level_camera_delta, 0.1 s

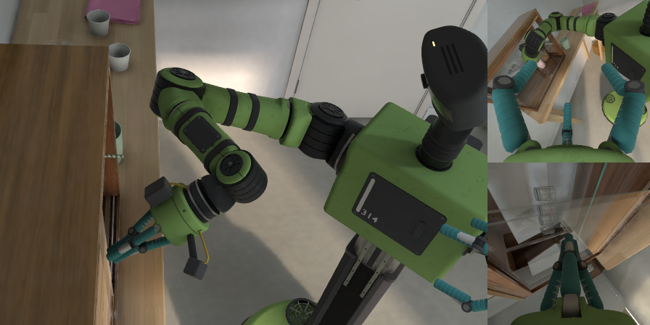R -105 718 414, -78 53 -32, 20 71 68, 2. L 353 560 371, -63 35 69, 73 -2 68, 102. Camera 2085, 10 75 65, 99 -13 0

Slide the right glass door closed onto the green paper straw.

R490500500500500500498 L500500500
